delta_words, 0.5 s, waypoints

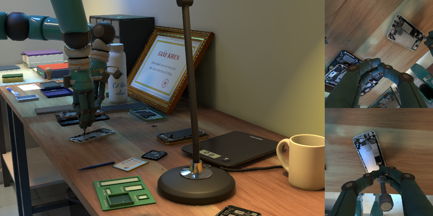R -225 335 1190, 1 100 1, 53 0 -85, 4, tips 0 -10 145, 12 9 146, -12 13 145. L -231 335 1341, -20 95 -23, -33 -29 -90, 0, tips 0 6 145, 12 -4 146, -12 -3 146. Base. Camera 391, -1 25 97, 100 2 0

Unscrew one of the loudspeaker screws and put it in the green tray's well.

R right 1 down 4 close 4t500514493i500495498m500483492 L right 0 tipright 1t500498498i500502499m500501499 B501500500
